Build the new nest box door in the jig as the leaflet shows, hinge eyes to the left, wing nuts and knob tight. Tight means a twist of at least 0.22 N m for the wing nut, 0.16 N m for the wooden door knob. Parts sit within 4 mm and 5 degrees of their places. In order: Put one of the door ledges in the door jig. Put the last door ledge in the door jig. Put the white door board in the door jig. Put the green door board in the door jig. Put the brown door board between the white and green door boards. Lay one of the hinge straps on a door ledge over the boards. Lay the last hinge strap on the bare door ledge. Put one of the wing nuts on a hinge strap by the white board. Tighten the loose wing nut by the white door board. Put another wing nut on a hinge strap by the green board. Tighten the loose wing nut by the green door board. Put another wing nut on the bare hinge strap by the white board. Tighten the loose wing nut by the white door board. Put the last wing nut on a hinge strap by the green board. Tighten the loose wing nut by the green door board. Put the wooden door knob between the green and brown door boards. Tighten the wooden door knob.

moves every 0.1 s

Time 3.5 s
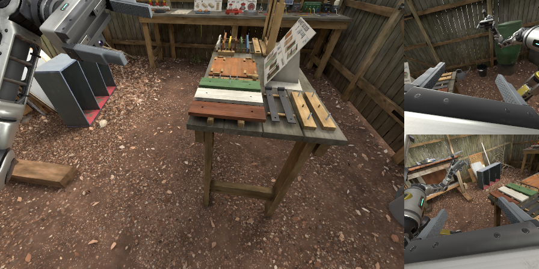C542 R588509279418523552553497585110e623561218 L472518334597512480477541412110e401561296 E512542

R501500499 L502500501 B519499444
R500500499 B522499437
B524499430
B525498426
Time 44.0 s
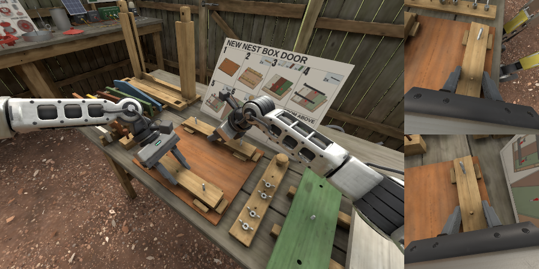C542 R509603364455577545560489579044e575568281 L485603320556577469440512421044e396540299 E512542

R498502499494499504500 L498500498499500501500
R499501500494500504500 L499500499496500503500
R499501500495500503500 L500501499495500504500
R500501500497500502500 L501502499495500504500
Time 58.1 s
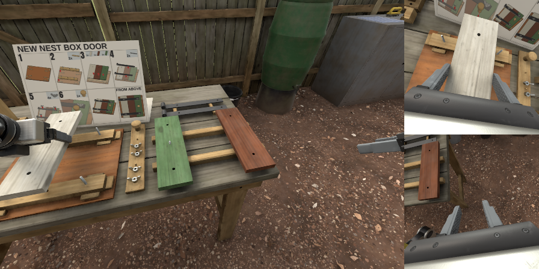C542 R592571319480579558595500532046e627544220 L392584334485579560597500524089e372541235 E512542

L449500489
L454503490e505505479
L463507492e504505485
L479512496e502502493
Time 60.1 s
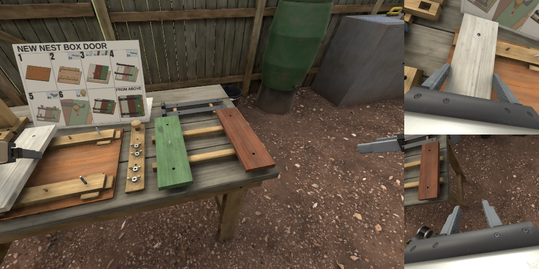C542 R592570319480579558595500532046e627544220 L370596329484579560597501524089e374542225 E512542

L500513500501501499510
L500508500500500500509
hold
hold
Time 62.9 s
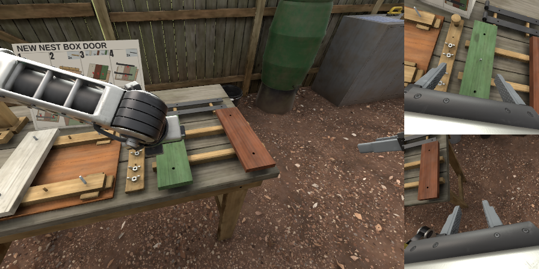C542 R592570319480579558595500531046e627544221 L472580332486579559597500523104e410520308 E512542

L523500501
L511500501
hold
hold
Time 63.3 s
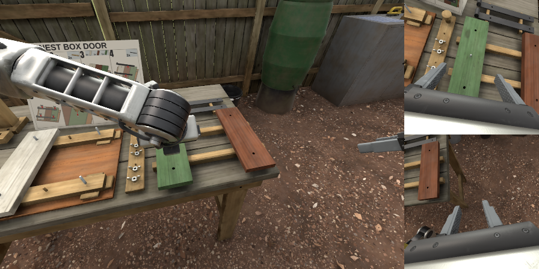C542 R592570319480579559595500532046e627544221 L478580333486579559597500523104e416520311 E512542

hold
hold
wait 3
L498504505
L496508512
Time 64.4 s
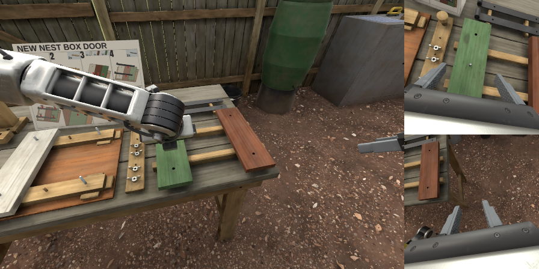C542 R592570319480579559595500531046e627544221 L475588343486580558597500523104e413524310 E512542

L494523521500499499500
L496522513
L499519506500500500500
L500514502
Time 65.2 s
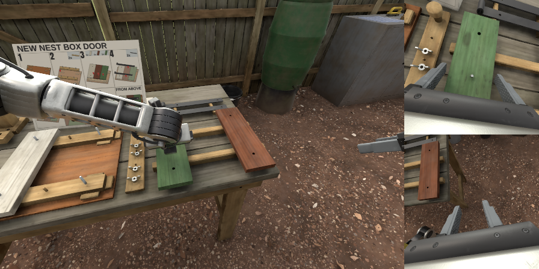C542 R592570319480579558595500531046e627544221 L473600350486580558597500523104e413530310 E512542

L500500500500500500460
L500500500500500500460
L500500500500500500490
L500500500500500500490
L500500500500500500490
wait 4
L500492500
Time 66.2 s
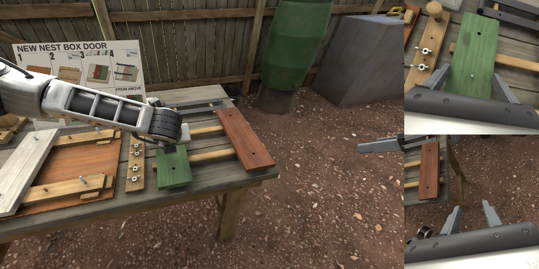C542 R592570319480579558595500532046e627544221 L473600350486580558597500523089e413530310 E512542

L500483500
L500473500e495484497
L497467499e493481495
L485469497e480484488
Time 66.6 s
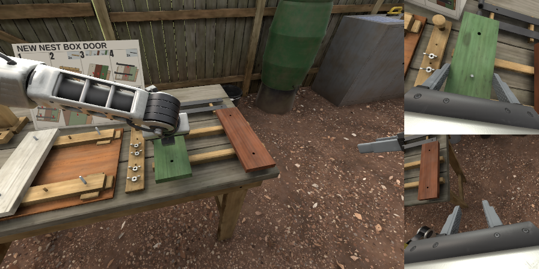C542 R592570319480579558595500531046e627544221 L472590350486580558597500523089e411525309 E512542

L470477495e470492481
L458488494e461496473
L453495493
L450499492
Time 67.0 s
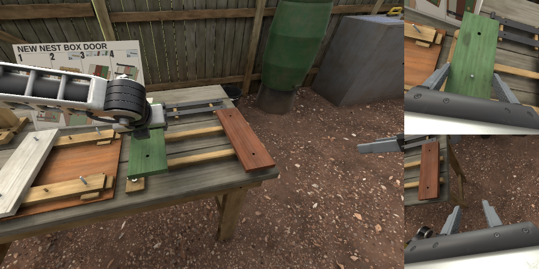C542 R592571319480579558595500532046e627544220 L456584347487580558597500523089e395523298 E512542

L450499491
L450499491500499500500
L450499491
L450499492
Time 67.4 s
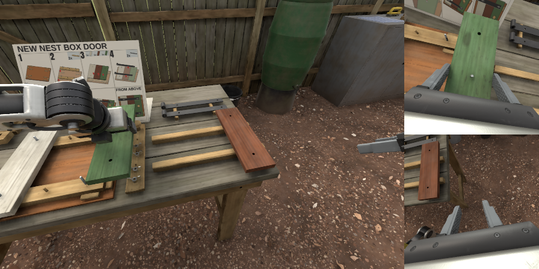C542 R592571319480579558595500532046e627544220 L434583343486580558597499524089e379528277 E512542

L452500492
L459504493
L468508495
L482511497
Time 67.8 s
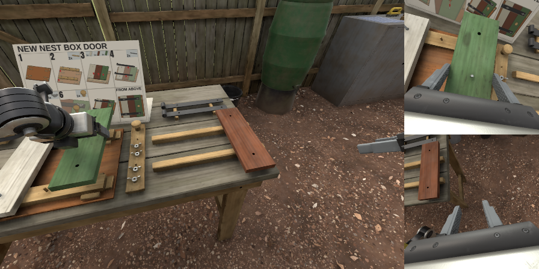C542 R592570319480579558595500532046e627544220 L417585340486580558597499524089e372534259 E512542

L494513498
L500509500
L500503500
hold
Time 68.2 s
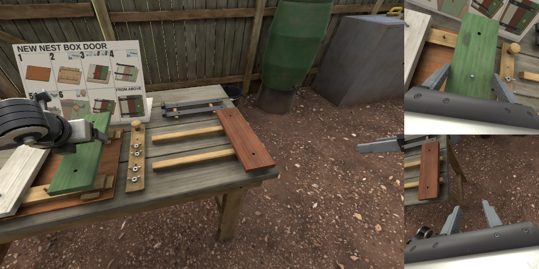C542 R592571319480579558595500531046e627544220 L415589340486580558597500524089e372534258 E512542

hold
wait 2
L500504500
L500509500499499500500
L500510500
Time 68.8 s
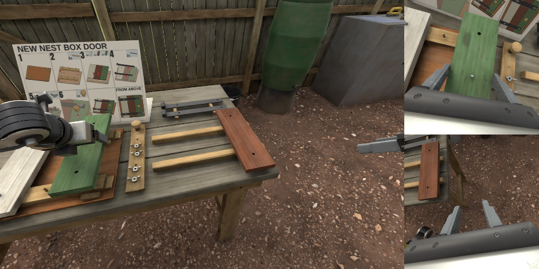C542 R592570319480579559595500532046e627544220 L415591340486581557597500525089e372534259 E512542

L501507500500500500500
hold
L500500500
hold
hold
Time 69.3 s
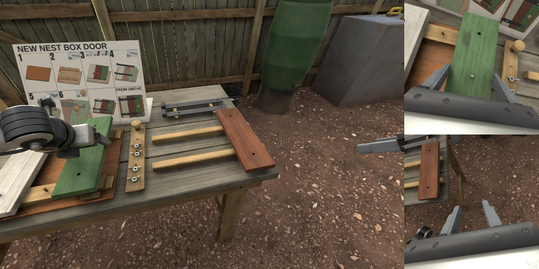C542 R592571319480579558595500532046e627544220 L415593340486581557597500524089e372534259 E512542

L500506500
L500513500
L500515500
L500513500500500500510
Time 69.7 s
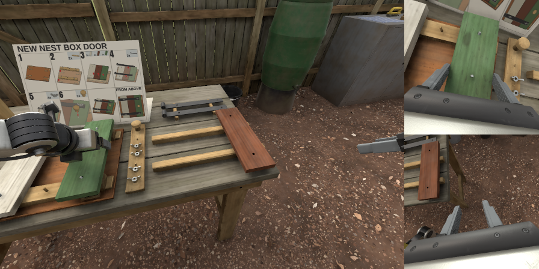C542 R592571319480579558595500531046e627544220 L415597340486581557597500525089e373534260 E512542

L500508499500500500509
hold
hold
L500499500
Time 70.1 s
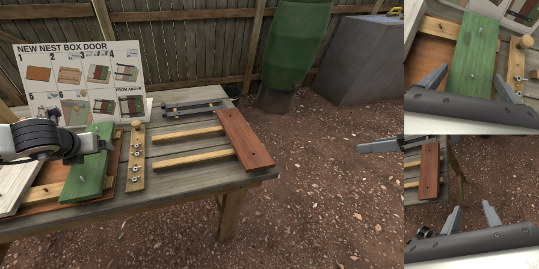C542 R592571319480579559595500531046e627544220 L415599340486581557597500525098e373534261 E512542

L500492500
L501482500500500500506
L505470500
L513464501
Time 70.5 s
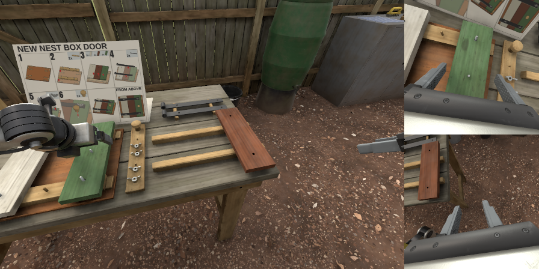C542 R592571319480579558595500531046e627544221 L416590340486581557597499525104e372534260 E512542

L528471502
L543484503501501500500
Re500501500 L552493503e521483551
L554497503501500501500
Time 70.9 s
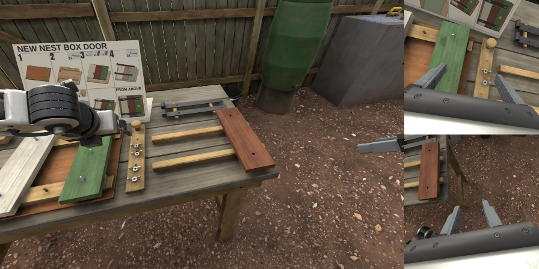C542 R592570319480579558595500531046e627544221 L435583341486580558597499524104e377529274 E512542

L554497503
L554499502
L554498502501501500500e545488547
L554498502e548489542
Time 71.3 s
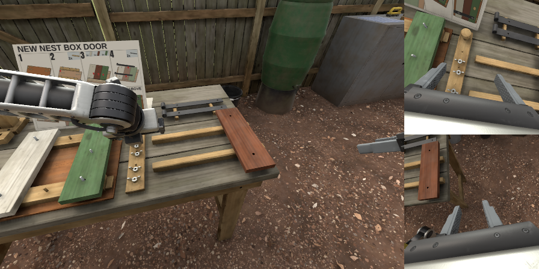C542 R592571319480579558595500531046e627544221 L458583342485579559597500524104e394523297 E512542

L554498502501500500500e551492537
L554499502501500500500e553497532
L555498503e553499527
L554498503501501500500e553498521
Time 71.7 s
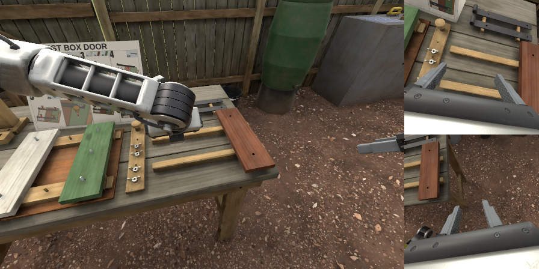C542 R592571319480579558595500531046e627544221 L482582344485578560597500524104e417521311 E512542

L554498502e553500516
L554498502e553501511
L554498502501501500500e552502507
L554498503e551503503
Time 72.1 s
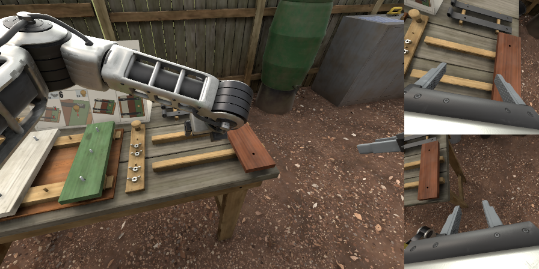C542 R592571319480579558595500531046e627544221 L505581345485578561597501523104e441521317 E512542

L554498502e552504499
L553498502501500500500e551504495
L551498503e547505492
L547498503502501499500e544503489
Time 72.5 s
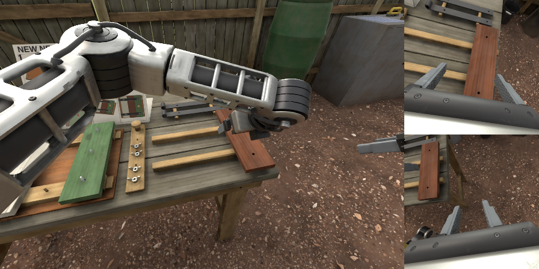C542 R592571319480579558595500531046e627544221 L528580346485577562597501523104e463523315 E512542

L535499502e533502490
L523498501501501500500e520504493
L511499501e509504497
Le502500499
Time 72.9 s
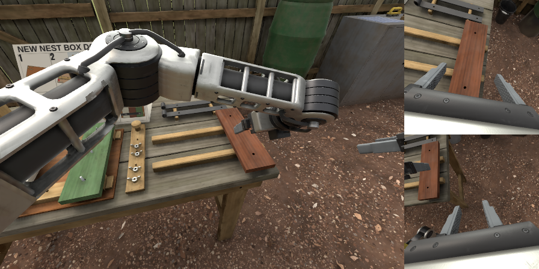C542 R592571319480579558595500531046e627544221 L536580346485576563597500523104e473525312 E512542

L500500501
hold
L500500501
L498503506
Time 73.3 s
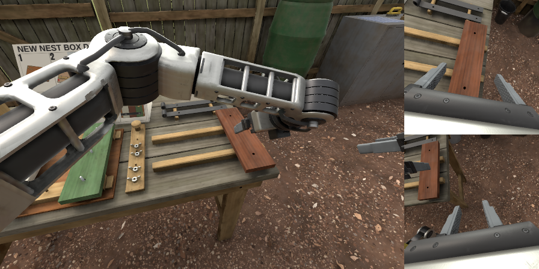C542 R592570319480579558595500531046e627544221 L536580346486576563597500522104e473524312 E512542

L496508512
L494514519
L493518525
L492520529500499500500
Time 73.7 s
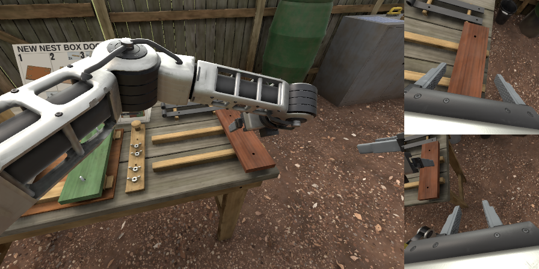C542 R592570319480579559595500531046e627544221 L533586355485576563597500523104e472527312 E512542

L492520529
L494522522
L496522514
L498519506
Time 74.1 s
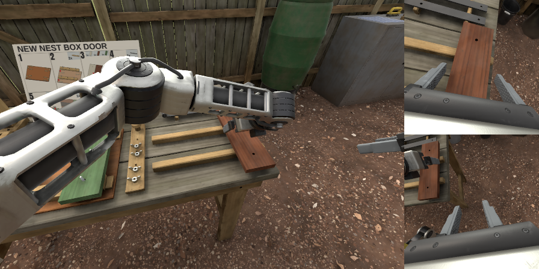C542 R592570319480579558595500531046e627544221 L531595364485576563597500523104e472533313 E512542

L499514502
L500507500
hold
L500500500
L500500500500500500460
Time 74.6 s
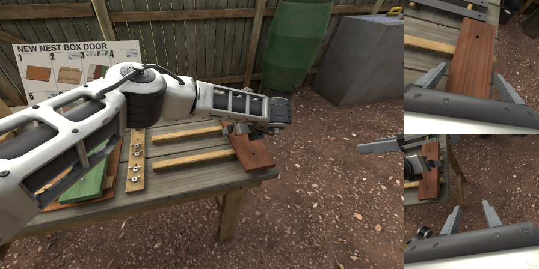C542 R592571319480579559595500531046e627544221 L531598364485576563597500523104e472536312 E512542

L500500500500500500460
L500500500500500500460
L500500500500500500490
L500500500500500500490
L500500500500500500490
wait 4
L500491500
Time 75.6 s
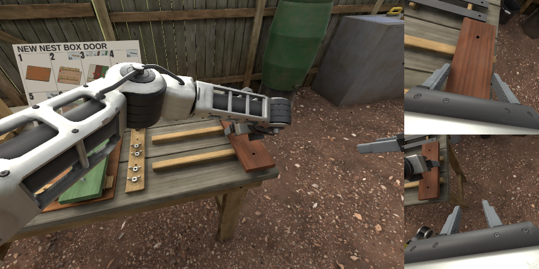C542 R592571319480579558595500531046e627544221 L531598364485576563597500523089e472536312 E512542

L500481500
L498470500
L494465499
L479470496
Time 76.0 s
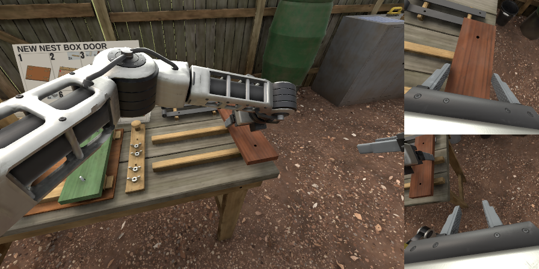C542 R592571319480579558595500532046e627544220 L530587364485576563597500523089e469529313 E512542

L462481492
L451491490
L447497489
L446500489
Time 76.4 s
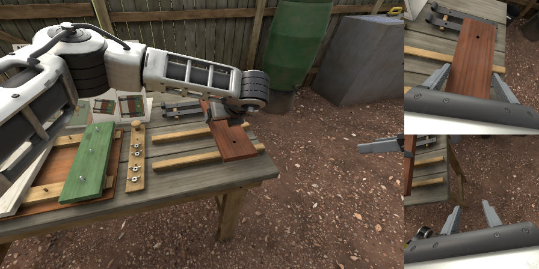C542 R592571319480579559595500532046e627544220 L511582360485576563597500523089e449524317 E512542

L446500489e450493498
L446500489e450493494
L445500489e449495490
L445501488499499500500e449498486
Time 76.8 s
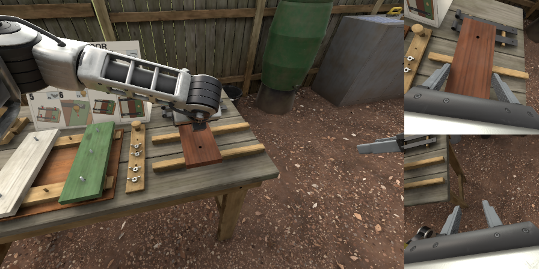C542 R592571319480579558595500532046e627544220 L488582355485576563597500523089e427521315 E512542

L445500489e448498481
L446500489e447500476
L446500489e450503472
L446500488e449504466
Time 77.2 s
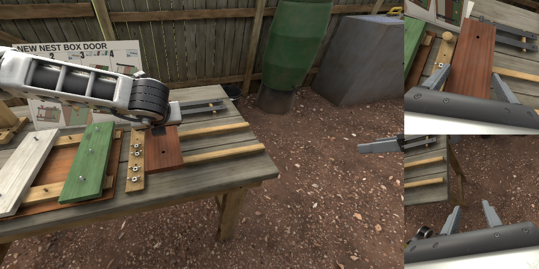C542 R592571319480579558595500532046e627544220 L465582350485577563597500523089e404521304 E512542

L446500488e452506461
L446500489
L447500489
L447500488
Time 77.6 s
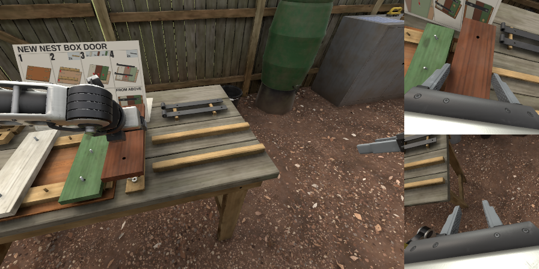C542 R592571319480579558595500532046e627544220 L442582345485577562597500523089e384525285 E512542

L447499488
L446499489500499500500
L446499489
L446500489e489522441
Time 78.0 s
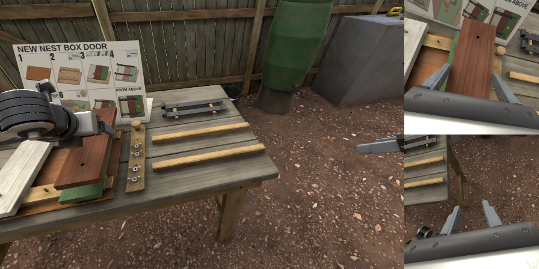C542 R592571319480579558595500532046e627544220 L419582340485577562597499524089e372534259 E512542

L446500489e495521445
L448500489e500518451
L453502490500499501500e502514459
L469511493e503510476
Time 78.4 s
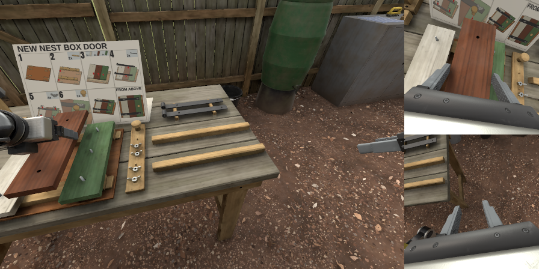C542 R592570319480579559595500532046e627544221 L397582335485577562597500524089e371542237 E512542

L485520496e501503488
L495522499e500500497
L500518500
L501509500
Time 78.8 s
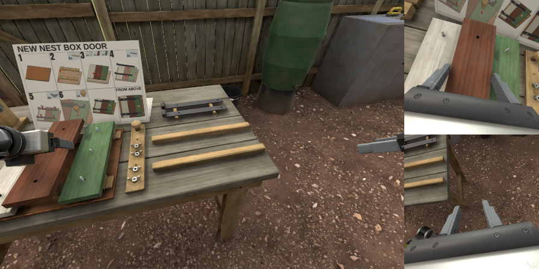C542 R592570319480579559595500532046e627544220 L393591334484577562597500525089e372542235 E512542

hold
hold
hold
L500504501
